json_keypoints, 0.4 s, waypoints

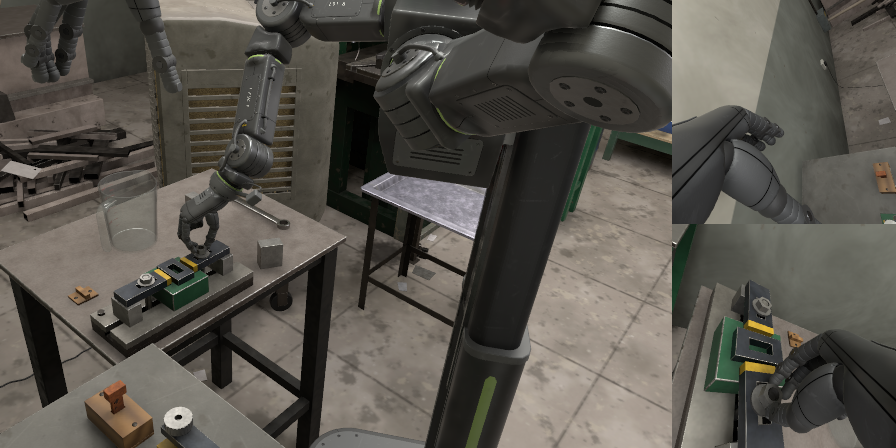R 454 -41 887, 1 2 -100, 87 49 2, 11, tips 10 25 105, 20 51 105, 5 47 104, -8 34 49, -18 33 44. L 333 423 1381, 0 0 -100, -100 0 0, 81, tips 13 10 103, 18 -89 104, 3 -90 105, -11 -90 102, -24 -88 86. Base. Camera 83 873 1548, 10 -85 -52, -98 -17 8
{"right": {"points": [452.8, -44.1, 1006.7, 440.5, -49.0, 886.4, 467.5, -33.8, 887.1], "thumb": [10.1, 25.4, 104.5], "index": [20.2, 51.2, 105.1], "middle": [4.8, 46.8, 104.1], "ring": [-8.4, 34.1, 49.5], "little": [-17.8, 33.3, 44.1]}, "left": {"points": [333.1, 423.3, 1500.7, 282.5, 423.2, 1380.8, 383.1, 423.2, 1380.5], "thumb": [12.6, 10.4, 103.3], "index": [17.7, -89.1, 104.2], "middle": [3.4, -89.6, 105.2], "ring": [-10.5, -90.1, 102.1], "little": [-23.6, -87.9, 85.7]}, "base": [0.0, 0.0, 0.000]}

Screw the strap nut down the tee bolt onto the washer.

{"right": {"points": [447.2, -45.5, 1006.3, 437.5, -39.8, 886.4, 455.3, -48.8, 886.2], "thumb": [15.0, 39.0, 100.5], "index": [18.9, 45.5, 103.7], "middle": [4.8, 44.8, 103.1], "ring": [-8.4, 35.1, 47.8], "little": [-17.7, 33.8, 43.7]}, "left": {"points": [332.7, 424.0, 1499.8, 282.2, 423.9, 1379.8, 382.8, 423.9, 1379.7]}, "base": [-0.2, -0.2, 0.000]}
